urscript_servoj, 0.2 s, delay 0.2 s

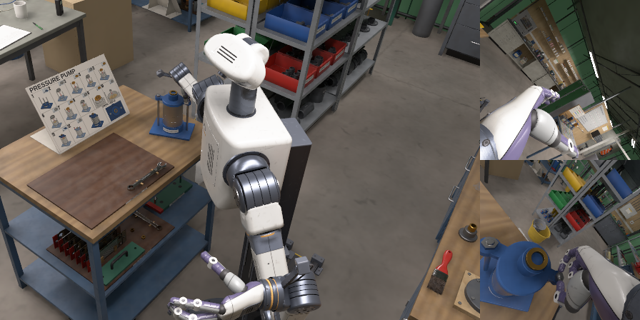R joints -26 25 76 97 -1 -94 52, 13 -745 174, -7 4 -100, -56 -83 1, 7, tips 12 31 107, 21 60 108, 7 45 63, -10 43 56, -22 42 51. L joints -9 29 88 133 98 -75 77, 291 478 592, 74 -65 16, -66 -75 3, 96, tips 15 12 123, 21 -106 124, 4 -106 125, -13 -107 122, -28 -104 102. Torso joints 901. Base. Camera 437 985 1324, -29 -72 -63, -95 29 11
servoj([-0.4547, 0.4294, 1.3350, 1.6922, -0.0211, -1.6454, 0.9126]) # right
rq_move(237) # right
set_thumb([0.012, 0.031, 0.107]) # right
set_index([0.021, 0.060, 0.108]) # right
set_middle([0.007, 0.045, 0.063]) # right
set_ring([-0.010, 0.043, 0.056]) # right
set_little([-0.022, 0.042, 0.051]) # right
servoj([-0.1600, 0.5015, 1.5426, 2.3260, 1.7046, -1.3171, 1.3488]) # left
rq_move(0) # left
set_thumb([0.015, 0.012, 0.123]) # left
set_index([0.021, -0.106, 0.124]) # left
set_middle([0.004, -0.106, 0.125]) # left
set_ring([-0.013, -0.107, 0.122]) # left
set_little([-0.028, -0.104, 0.102]) # left
set_torso([0.901])
set_base([0.000, 0.000, 0.0000])

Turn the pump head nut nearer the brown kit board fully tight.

servoj([-0.4812, 0.4222, 1.3330, 1.7033, 0.0138, -1.6173, 0.8862]) # right
rq_move(219) # right
set_thumb([0.016, 0.027, 0.107]) # right
set_index([0.018, 0.067, 0.108]) # right
set_middle([0.007, 0.043, 0.072]) # right
set_ring([-0.010, 0.041, 0.062]) # right
set_little([-0.021, 0.040, 0.055]) # right
servoj([-0.1599, 0.5004, 1.5413, 2.3270, 1.7037, -1.3165, 1.3484]) # left
set_base([0.000, 0.000, 0.0002])
